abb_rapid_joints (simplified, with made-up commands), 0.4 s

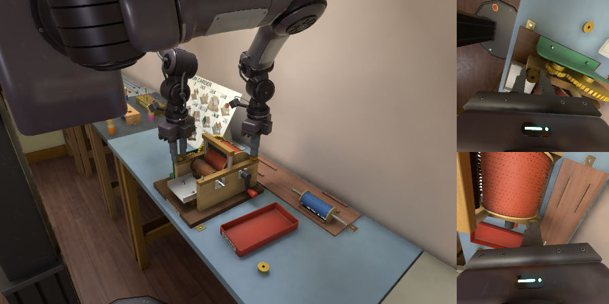R joints 98 11 -127 80 -56 13 -129, 515 -70 1010, 0 0 -100, 94 33 0, 0. L joints 84 24 -112 117 -71 -16 108, 317 64 999, 0 0 -100, 96 29 0, 27. Torso joints 914. Base. Camera -41 -611 1444, 55 67 -49, 78 -62 4
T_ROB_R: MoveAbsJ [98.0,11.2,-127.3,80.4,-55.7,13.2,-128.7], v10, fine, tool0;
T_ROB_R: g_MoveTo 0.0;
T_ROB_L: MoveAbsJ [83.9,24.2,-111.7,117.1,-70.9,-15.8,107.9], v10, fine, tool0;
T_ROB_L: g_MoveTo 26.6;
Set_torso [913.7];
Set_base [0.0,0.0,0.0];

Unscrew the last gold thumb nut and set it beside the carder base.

T_ROB_R: MoveAbsJ [99.5,11.8,-127.3,82.5,-55.9,13.4,-130.5], v30, fine, tool0;
T_ROB_R: g_MoveTo 0.1;
T_ROB_L: MoveAbsJ [83.8,24.0,-111.5,117.7,-71.2,-16.1,110.8], v10, fine, tool0;
T_ROB_L: g_MoveTo 36.6;
Set_torso [912.8];
Set_base [0.0,-0.1,0.0];
